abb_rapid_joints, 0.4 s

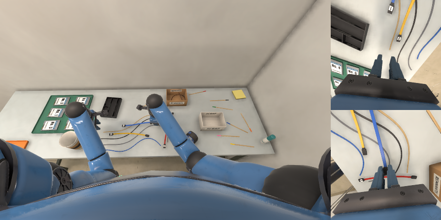R joints -37 17 95 0 -110 132, 441 60 874, 2 2 -100, 100 -9 2, 13. L joints 29 2 118 0 -112 70, 405 397 892, 12 7 -99, -98 -16 -13, 23. Torso joints 686. Base. Camera 97 1 1596, 51 1 -86, 2 -100 0
T_ROB_R: MoveAbsJ [-37.3,16.7,95.1,0.2,-110.2,132.5], vmax, fine, tool0;
T_ROB_R: g_MoveTo 13.3;
T_ROB_L: MoveAbsJ [29.1,1.6,118.1,-0.1,-111.7,70.2], vmax, fine, tool0;
T_ROB_L: g_MoveTo 23.1;
Set_torso [685.9];
Set_base [0.0,0.0,0.0];

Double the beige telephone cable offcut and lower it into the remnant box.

T_ROB_R: MoveAbsJ [-33.0,29.5,74.7,0.4,-103.9,106.3], vmax, fine, tool0;
T_ROB_R: g_MoveTo 0.0;
Set_base [-0.1,0.0,0.0];
